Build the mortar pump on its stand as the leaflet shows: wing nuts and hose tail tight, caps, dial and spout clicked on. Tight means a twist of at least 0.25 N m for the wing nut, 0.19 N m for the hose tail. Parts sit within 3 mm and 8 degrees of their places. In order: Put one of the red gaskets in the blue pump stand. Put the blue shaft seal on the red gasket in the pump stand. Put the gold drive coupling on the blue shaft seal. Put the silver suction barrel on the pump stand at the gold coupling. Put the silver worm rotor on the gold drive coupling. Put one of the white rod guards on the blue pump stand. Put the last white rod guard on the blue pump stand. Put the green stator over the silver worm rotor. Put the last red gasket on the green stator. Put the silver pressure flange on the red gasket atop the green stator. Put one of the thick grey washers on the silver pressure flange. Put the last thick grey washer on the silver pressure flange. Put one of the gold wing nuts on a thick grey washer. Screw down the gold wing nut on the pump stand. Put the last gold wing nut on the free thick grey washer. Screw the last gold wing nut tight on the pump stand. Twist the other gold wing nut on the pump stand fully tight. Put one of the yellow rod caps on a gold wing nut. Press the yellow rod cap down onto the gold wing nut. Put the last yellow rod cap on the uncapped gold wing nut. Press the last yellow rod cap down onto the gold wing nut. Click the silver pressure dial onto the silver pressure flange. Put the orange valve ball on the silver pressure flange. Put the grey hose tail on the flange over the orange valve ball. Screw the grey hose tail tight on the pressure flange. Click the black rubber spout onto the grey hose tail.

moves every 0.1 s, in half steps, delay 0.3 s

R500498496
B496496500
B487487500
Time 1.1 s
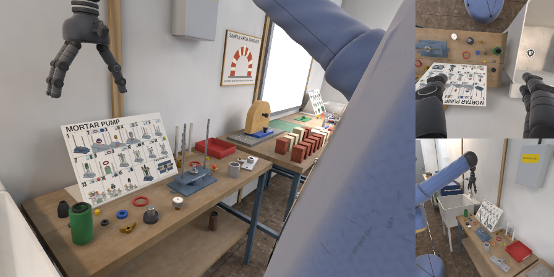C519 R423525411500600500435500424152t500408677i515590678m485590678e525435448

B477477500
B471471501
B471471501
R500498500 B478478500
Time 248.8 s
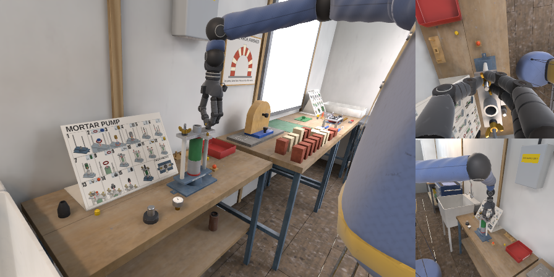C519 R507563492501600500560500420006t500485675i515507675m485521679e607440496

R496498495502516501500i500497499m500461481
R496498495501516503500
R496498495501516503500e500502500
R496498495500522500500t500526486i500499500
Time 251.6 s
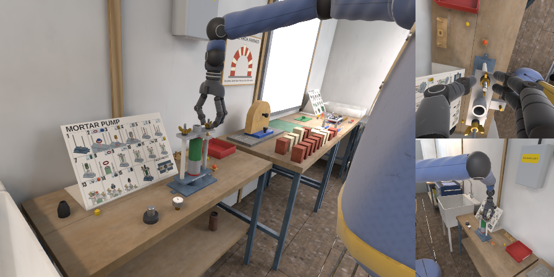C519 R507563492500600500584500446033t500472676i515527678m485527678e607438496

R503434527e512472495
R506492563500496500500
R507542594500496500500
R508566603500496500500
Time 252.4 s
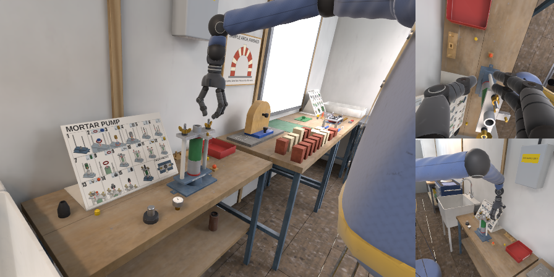C519 R509560513500600499586499449032t500472676i515527678m485527678e610436496

R507588577503496502500e461556503
R506602563502496501500
R505610549
R506618531503498502500
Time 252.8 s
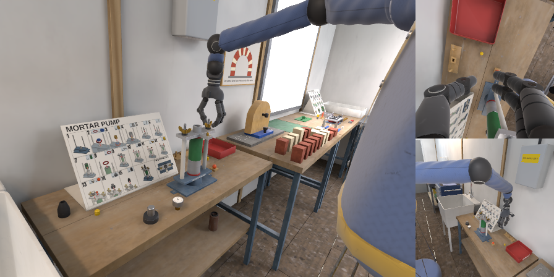C519 R510576533500600499588499453032t500472676i515527678m485527678e604444497

R503614515
R502604504e476592498
R501586498
R502562497
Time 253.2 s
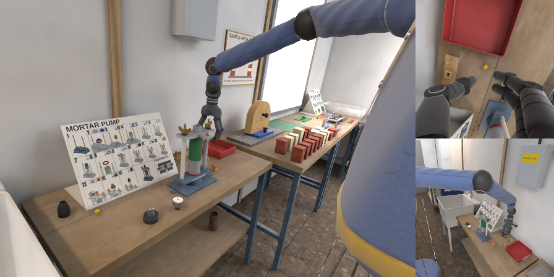C519 R511600543500600499589499454032t500472676i515527678m485527678e595457497

R500534496
R500512496
hold
hold
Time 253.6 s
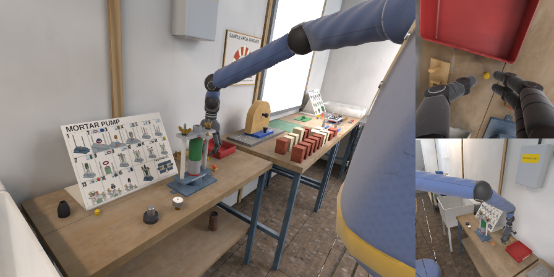C519 R511617544500600499589500454032t500472676i515527678m485527678e591471496

hold
R502508497t500505500i500495500m500494500
R504518498
R502522497t500505500i500495500m500495500
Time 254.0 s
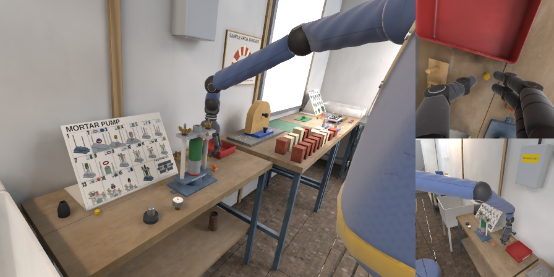C519 R511618543500600500589500454032t500472676i515527678m485527678e591473496

R500522496t500502499i500498499m500497499
R500516496t500508497i500494498m500493497
R501508498t500502500i500498500m500498500
Rt500505499i500496499m500496499
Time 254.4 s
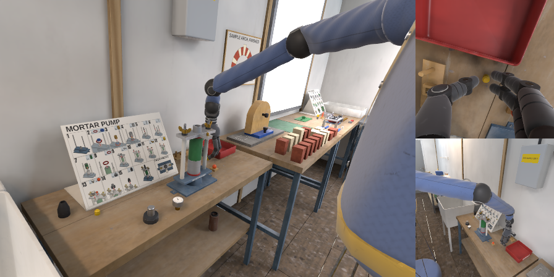C519 R511623543500600500589500454022t500477676i515522678m485521678e591475496

Rt500508497i500493498m500494498
Rt500497501i500502501m500503501
hold
Rt500493503m500506502
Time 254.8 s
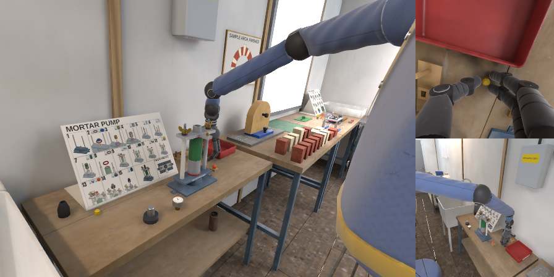C519 R511625543500600500589500454012t500482675i515517677m485516677e590477495

Rt500501502i500497501m500497501
Rt500504500
Rt500506500i500495500m500494500
Rt500506500i500494500m500494500
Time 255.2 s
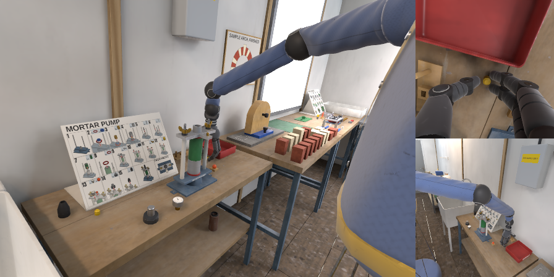C519 R511625543500600500589500454019t500479676i515520678m485520678e590477495

Rt500505500i500494500m500494500
Rt500500499i500494500m500497500
Rt500503498i500498498m500497498
Rt500504498i500499498
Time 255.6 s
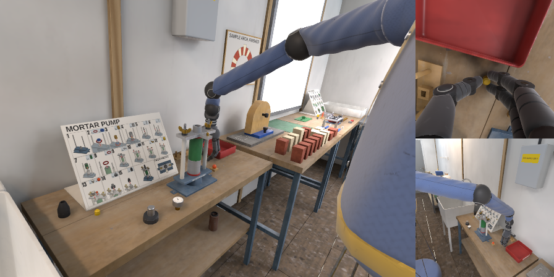C519 R511625543500600500589500454006t500485677i515514679m485513679e590477495

hold
Rm500499499
hold
hold
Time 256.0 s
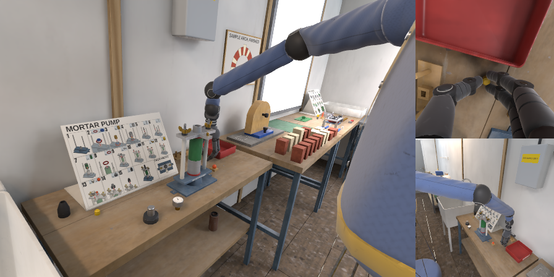C519 R511625543500600500589500454005t500485676i515513678m485512678e590477495

R500474496
R500448496
R500416491500498500500
R499396481500492500500
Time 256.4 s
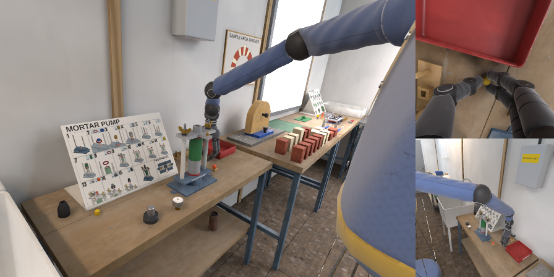C519 R511625543500600500589500454005t500485676i515513678m485513678e590477495

R497380469500482500500
R495378456499476497500e519424504
R492380440499466497500
R492388429499460497500
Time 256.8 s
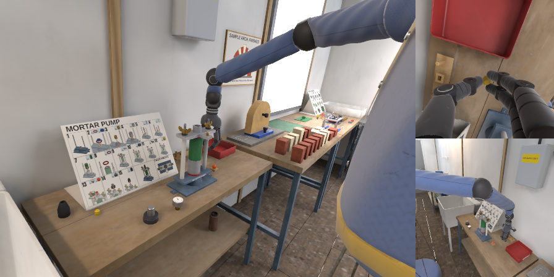C519 R511606541499600501591501458005t500485676i515513678m485513678e596467497

R492396417498454499500
R490400409497448498500
R491404407498448496500e507438492
R492404406499448497500e503438490
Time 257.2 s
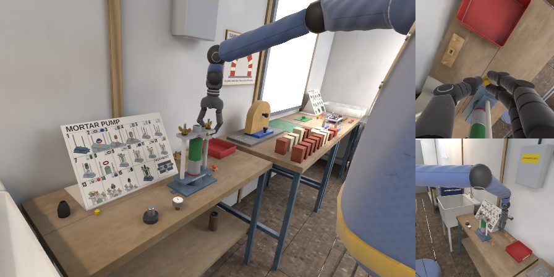C519 R510582528499600501599501483005t500485676i515513678m485513678e604450497

R490404405498448499500e501442489
R491408407497448498500
R490418412498448496500
R493436420498454496500
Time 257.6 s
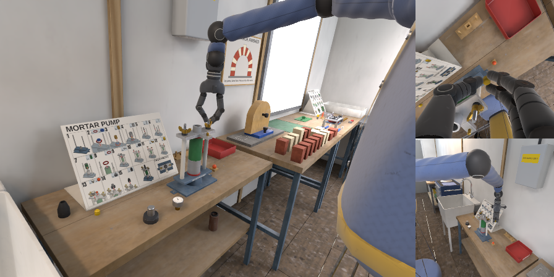C519 R508562508499600502598500522005t500485676i515513678m485513678e608436496

R495480449497472498500
R497520477498488499500
R498530495
R500520496
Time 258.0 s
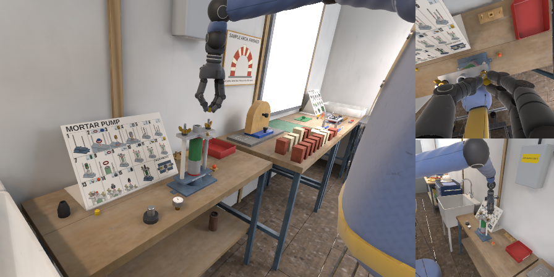C519 R506547491500600501584500554005t500485676i515513678m485513678e608425493

hold
hold
hold
hold
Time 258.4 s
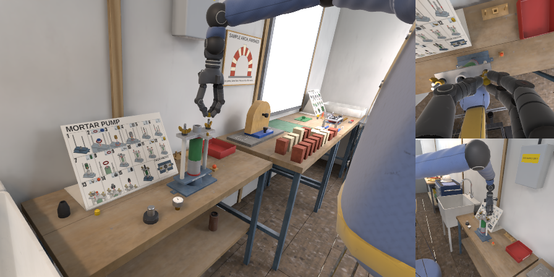C519 R506552490500600500583499556005t500485676i515513678m485513678e606428494

R500504500499500502500
R501508498
R502504497499500502500
R502498497
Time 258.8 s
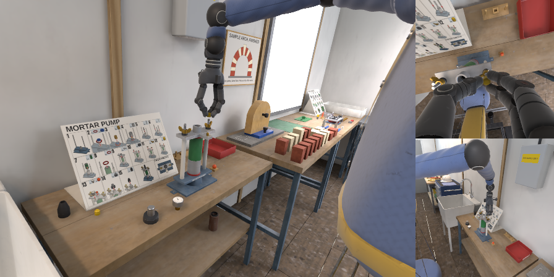C519 R506552490500600500583500556005t500485676i515513678m485513678e607428494

hold
hold
hold
R499498497501500498500
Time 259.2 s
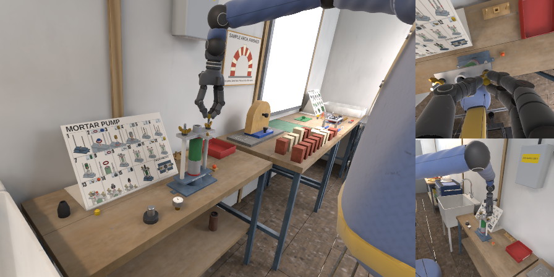C519 R506553490499600500583501556005t500485676i515513678m485513678e608429494

R500500496
R500502496501500498500
R502504497
R500506496e491504500
R500508496e491504500
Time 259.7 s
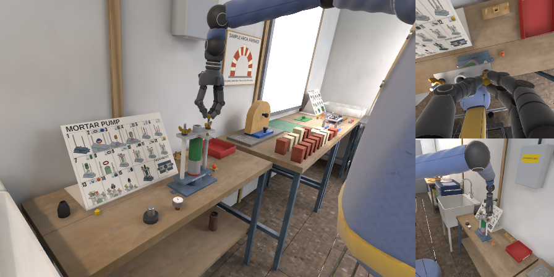C519 R506554490500600500583500556005t500485676i515513678m485513678e607429494

R499508497
R501508498
hold
R501496498
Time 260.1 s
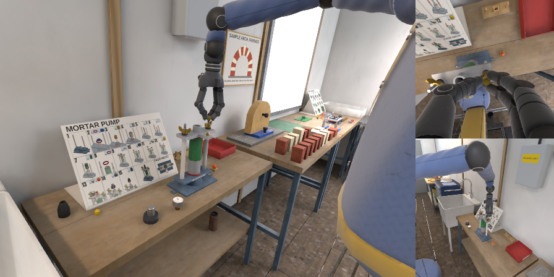C519 R506556490500600500583500556005t500485676i515513678m485513678e606429494

hold
hold
R500498496
hold
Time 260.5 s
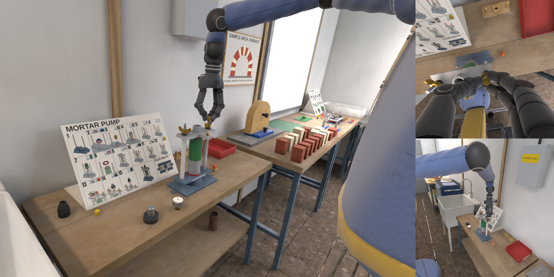C519 R506556490500600500583500556005t500486676i515513678m485513678e606429494

hold
Rt500502500m500498500
Rt500501500i500499500m500499500
Rt500499500i500501500m500501500
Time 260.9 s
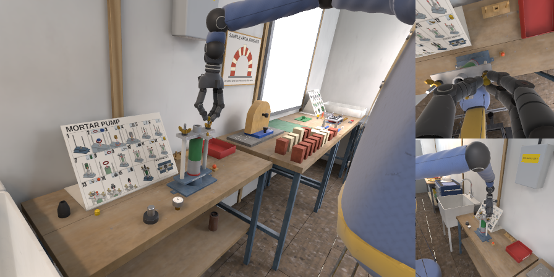C519 R506556490500600500583500556005t500486676i515513678m485513678e606429494

Rt500498500i500502500m500502500
Rt500497500i500504500m500504500
Rt500496500i500505500m500505500
Rt500495500i500505500m500506500
Rm500504500
hold
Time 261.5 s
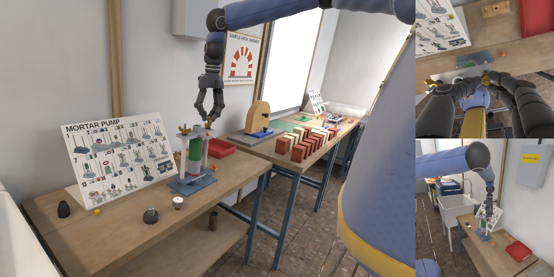C519 R506557490500600500583500556010t500483677i515516678m485516678e606429494

Rt500499500
R502494497
R502484497
R501472498
R508470502
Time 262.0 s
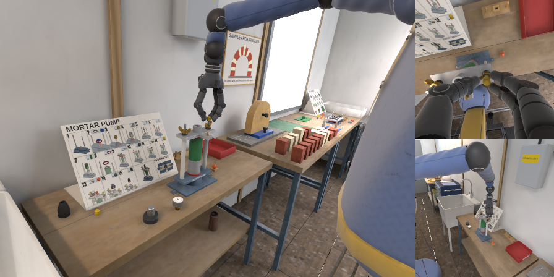C519 R506556490500600500583500556019t500479677i515520678m485520678e606429494

R517476510
R524486514
R524496514
R517500507
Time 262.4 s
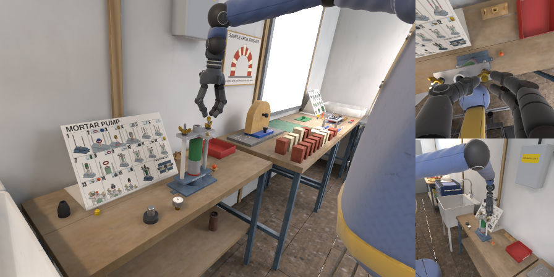C519 R507552491500600500583500556019t500478677i515520678m485520678e608428494

R504498500
hold
hold
hold
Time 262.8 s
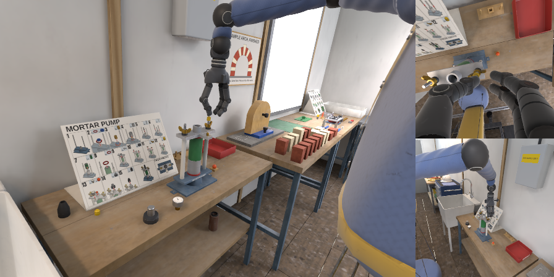C519 R511551494500600500583500556019t500478677i515520678m485520678e613428494

R502498497
R501500498
R501502498
R499502497
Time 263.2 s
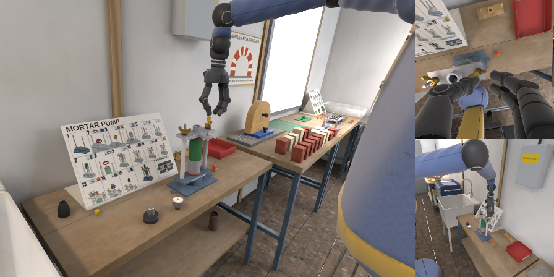C519 R511551493500600500583500556019t500478677i515520678m485520678e612428494

R500502496
R500504496t500499500
hold
R502506497t500498501
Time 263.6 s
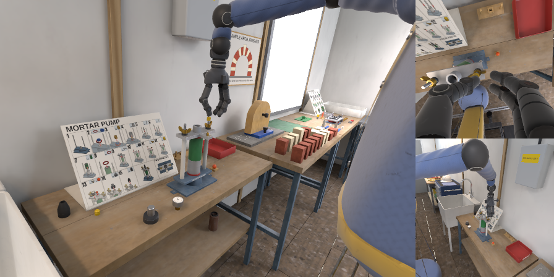C519 R511552494500600500583500556019t500479676i515520678m485520678e612428494

R502508497
R501496498500500500500
Rt500497502
R499498497501500498500
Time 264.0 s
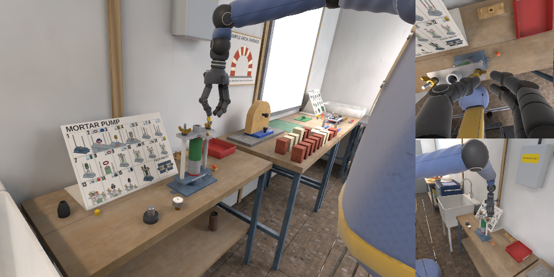C519 R511552493500600500583500556018t500479676i515520678m485520678e613428494

R500498496
Rt500499500
hold
R502496497
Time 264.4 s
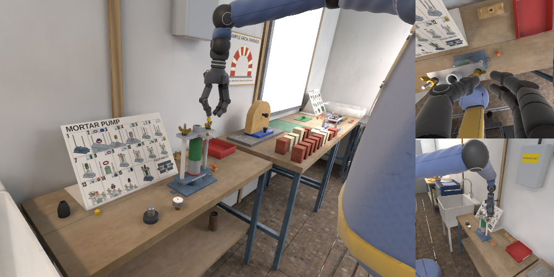C519 R511552494500600500583500556019t500478677i515520678m485520678e613429494

R501480494
R499462490
R488468461t500501500
R475488426
R466514402e446502497
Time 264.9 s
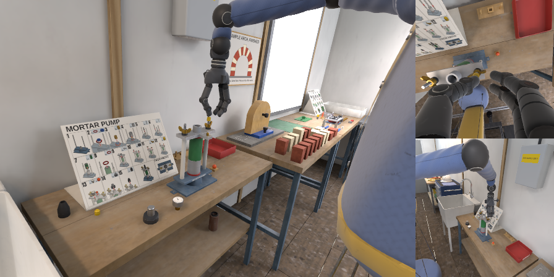C519 R511551493500600500583500556020t500477677i515520678m485520678e613428494

R462536393500502500500e435512497
R462546393e430522497
R463546391e427526495
R464544390e423528493
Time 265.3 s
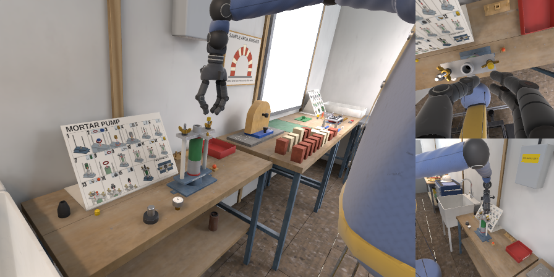C519 R506549480500600500583500556019t500478677i515520678m485520678e606426493

R462544389497502501500e416534489
R456548392e410532484
R449548400e406536479
R437550409e400540473
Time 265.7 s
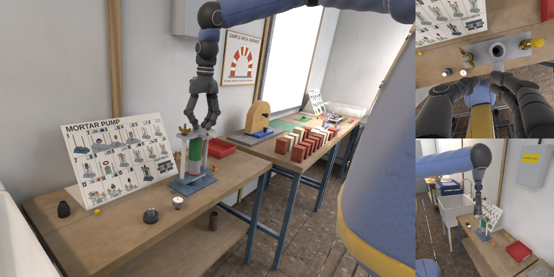C519 R499558460501600501584499555019t500478677i515520678m485520678e589430492

R427552417500502500500
R418552430
R406552439
R398550453
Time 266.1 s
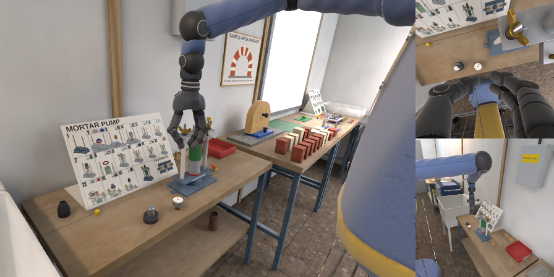C519 R486570436501600500584499554019t500478677i515520678m485520678e567436487

R394548468501502503500
R392548475e415540447
R390548479
R390546479
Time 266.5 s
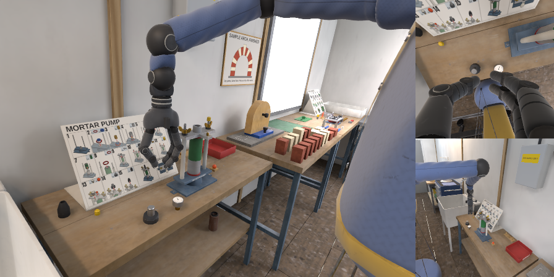C519 R466582423502600500585499553019t500478677i515520678m485520678e544447477

R392546480
R394554481501502503500
R403562484
R425574487
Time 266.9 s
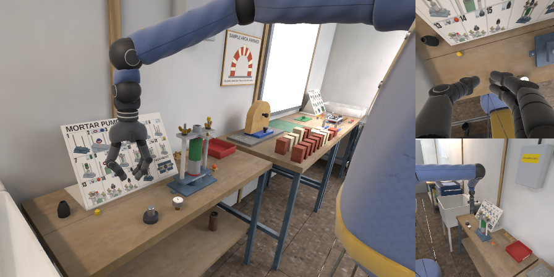C519 R442593418502600500585499553019t500478677i515520678m485520678e524456464

R451578493
R478566499
R493546501
R499520502
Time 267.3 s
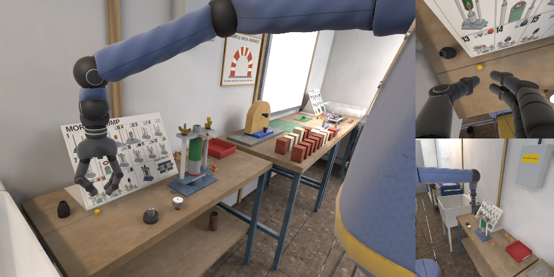C519 R422608415502600499585499552019t500478677i515520678m485520678e509468448

R502506501
hold
hold
hold
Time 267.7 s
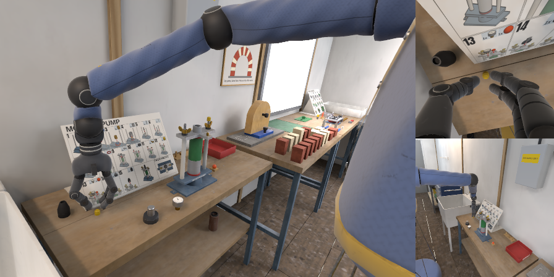C519 R418619414501600500585499552019t500478677i515520678m485520678e506476444

hold
hold
R502498501
hold
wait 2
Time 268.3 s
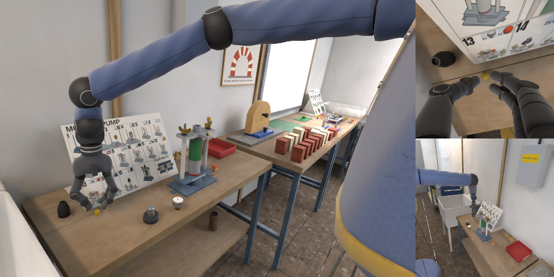C519 R418619415501600500585499552019t500478677i515520678m485520678e507477444

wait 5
R498512496
R496526495501500503500
R498528496
R499516497
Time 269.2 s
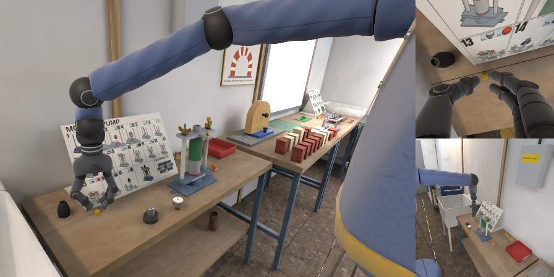C519 R419619415501600500585499552019t500478677i515520678m485520678e507477444

R502508497
hold
hold
hold
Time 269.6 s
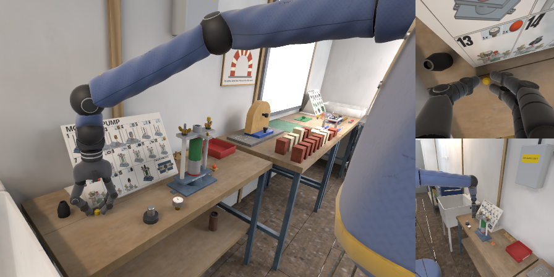C519 R418624415500600500585500552019t500478677i515520678m485520678e506480443

Rt500505500i500495500m500495500
hold
Rt500505500i500495500m500495500
Rt500505500i500495500m500495500
Rt500505500i500495500m500495500
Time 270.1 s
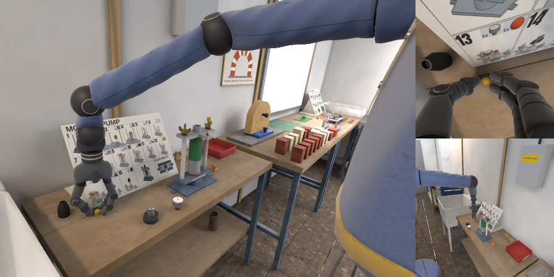C519 R418625415499600500585500552017t500480677i515519678m485519678e506481443

Rt500501500i500499500m500495500
Rt500502499i500498499m500499499
Rt500504498m500499499
Rt500505498i500497499m500498499
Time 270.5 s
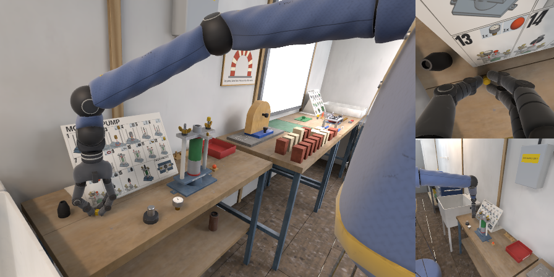C519 R418625415499600500585500552006t500485677i515514678m485514678e506481443

hold
Rm500497499
hold
R501494498
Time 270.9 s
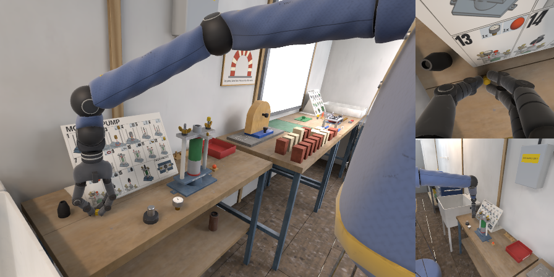C519 R418625415499600500585500552005t500486677i515513678m485513678e506481443

R501476498
R505452503
R523428516500498500500
R542412531500494500500e533434551
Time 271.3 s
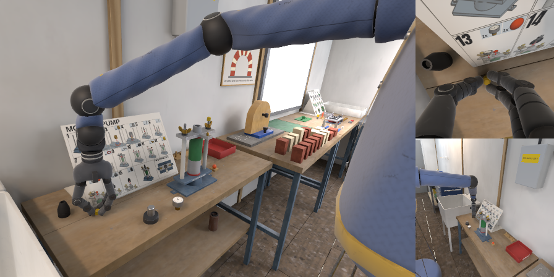C519 R418624415500600500585500552005t500486677i515513678m485513678e506481443

R562406544498490499500e551420564
R574408551499488497500e561424567
R578408558499486497500
R579414556499486497500
